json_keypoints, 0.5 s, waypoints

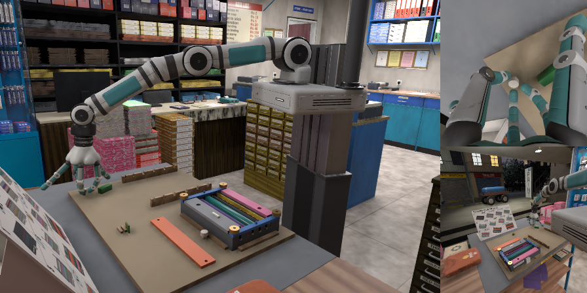R 805 -22 39, 9 5 -99, -50 87 0, 28, tips 0 -22 147, 109 -35 132, 13 18 146, -13 18 147, -112 -36 130. Base. Camera 689 1080 485, -30 -91 -27, -95 31 2
{"arm": {"points": [794.8, -28.4, 158.5, 817.2, -42.9, 39.1, 793.1, -1.3, 39.2], "thumb": [0.0, -21.8, 146.5], "index": [109.5, -35.3, 132.3], "middle": [12.8, 17.9, 146.4], "ring": [-13.2, 18.1, 146.8], "little": [-111.9, -36.1, 130.2]}, "base": [0.0, 0.0, 0.000]}

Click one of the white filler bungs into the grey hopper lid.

{"arm": {"points": [794.7, -28.5, 157.4, 814.8, -38.7, 38.0, 795.7, -5.7, 38.1], "thumb": [0.0, -16.8, 146.5], "index": [113.5, -36.7, 128.2], "middle": [9.8, 13.9, 146.4], "ring": [-10.2, 14.1, 146.8], "little": [-113.3, -36.4, 129.3]}}
